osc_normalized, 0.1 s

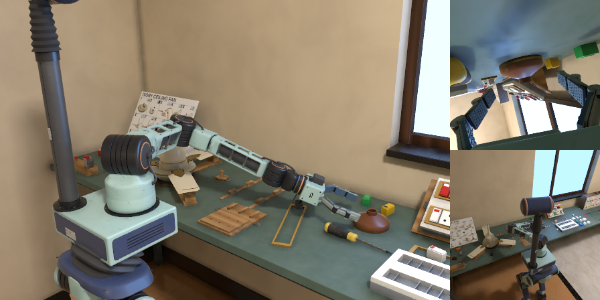R 610 -377 58, 47 -81 -36, 87 50 0, 132. Base. Camera -609 -947 689, 70 65 -31, 67 -74 -3

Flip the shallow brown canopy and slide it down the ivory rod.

[0.025, -0.045, -0.039, 0.000, 0.000, 0.000, -0.91, 0.000, 0.000, 0.000]
